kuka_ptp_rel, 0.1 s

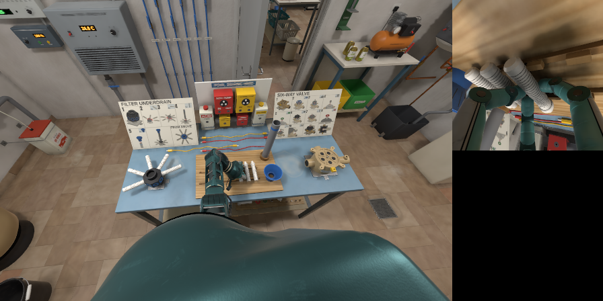R joints 21 25 54 -46 -99 -22, 441 -294 891, 14 -53 -84, 97 25 0, 16, tips 0 -11 148, 22 13 153, -10 6 148. Torso joints 827. Base. Head -26 55. Camera 95 -32 1711, 52 -25 -82, -44 -90 0

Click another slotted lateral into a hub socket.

PTP_REL {A1 -0.02, A2 0.04, A3 -0.09, A4 0.00, A5 0.01, A6 0.04}
GRIP(21.3)
SET_middle({middle_x -0.6, middle_y 0.5, middle_z 1.3})
